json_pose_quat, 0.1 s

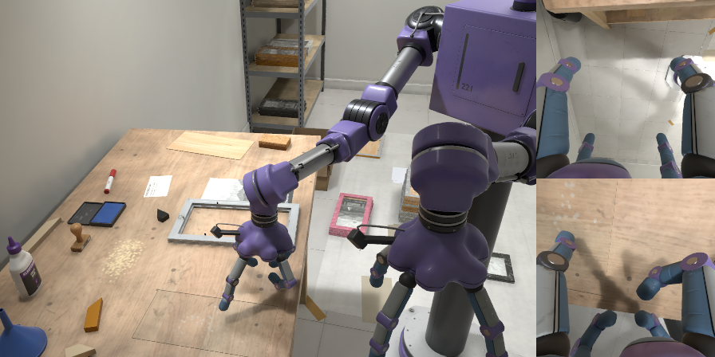R 786 -117 31, 8 1 -100, -99 -8 -8, 134, tips 0 -119 176, 35 0 132, 0 34 132, -34 0 132. L 790 319 290, -2 6 -100, -8 -100 -6, 195, tips 0 110 179, 110 0 179, 0 -110 179, -110 0 179. Camera 1265 559 855, -51 -67 -54, -78 62 -4
{"right": {"position": [0.786, -0.117, 0.031], "rotation": [0.031, -0.735, 0.676, -0.029], "gripper": 0.134, "thumb": [0.000, -0.119, 0.176], "index": [0.035, 0.000, 0.132], "middle": [0.000, 0.034, 0.132], "ring": [-0.034, 0.000, 0.132]}, "left": {"position": [0.790, 0.319, 0.290], "rotation": [0.031, -0.999, 0.038, 0.011], "gripper": 0.195, "thumb": [0.000, 0.110, 0.179], "index": [0.110, 0.000, 0.179], "middle": [0.000, -0.110, 0.179], "ring": [-0.110, 0.000, 0.179]}}

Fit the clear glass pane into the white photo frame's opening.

{"right": {"position": [0.786, -0.117, 0.012], "rotation": [0.030, -0.735, 0.676, -0.029], "gripper": 0.133, "thumb": [0.000, -0.118, 0.176]}, "left": {"position": [0.791, 0.319, 0.290]}}
